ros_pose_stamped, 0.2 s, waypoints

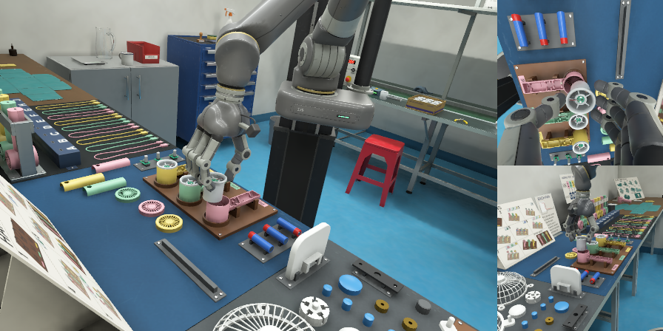R 488 -199 132, 6 -5 -100, 72 -68 8, 52, tips 0 -37 176, 30 33 178, 0 38 179, -30 32 178. Base. Camera 1206 -51 502, -90 -10 -42, -16 98 12
pose: {position: {x: 0.4882, y: -0.1986, z: 0.1319}, orientation: {x: 0.917, y: 0.396, z: 0.018, w: 0.035}}
gripper: {position: 0.0519}
thumb: {thumb_x: 0.0000, thumb_y: -0.0375, thumb_z: 0.1762}
index: {index_x: 0.0303, index_y: 0.0330, index_z: 0.1782}
middle: {middle_x: 0.0000, middle_y: 0.0378, middle_z: 0.1788}
ring: {ring_x: -0.0303, ring_y: 0.0322, ring_z: 0.1779}
base: {forward: 0.0000, left: 0.0000, turn_left: 0.000}

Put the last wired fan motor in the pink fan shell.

pose: {position: {x: 0.4848, y: -0.1967, z: 0.1308}, orientation: {x: 0.917, y: 0.396, z: 0.022, w: 0.044}}
gripper: {position: 0.0371}
thumb: {thumb_x: 0.0000, thumb_y: -0.0341, thumb_z: 0.1757}
index: {index_x: 0.0303, index_y: 0.0332, index_z: 0.1786}
middle: {middle_x: 0.0000, middle_y: 0.0321, middle_z: 0.1779}
ring: {ring_x: -0.0303, ring_y: 0.0333, ring_z: 0.1780}
